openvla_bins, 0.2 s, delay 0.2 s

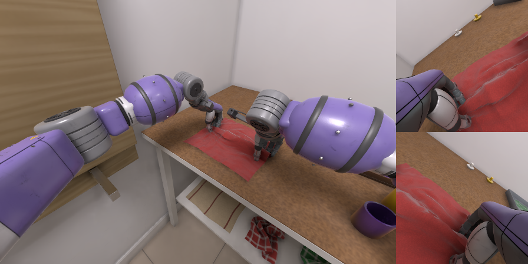R 203 67 512, -1 81 58, 69 -41 59, 31, tips 16 20 125, 21 67 126, 4 66 125, -13 67 121. L 57 -15 627, 1 81 59, -70 43 -57, 20, tips 17 -33 125, 21 -68 126, 4 -67 126, -13 -68 121. Base. Head 17 35. Camera 366, 0 -82 -58

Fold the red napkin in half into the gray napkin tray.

128 128 128 128 128 128 48 128 128 128 128 126 128 128 125 128 128 126 128 128 128 127 128 128 128 0 128 126 128 128 132 127 128 132 127 128 131 128 128 128 128 128 128
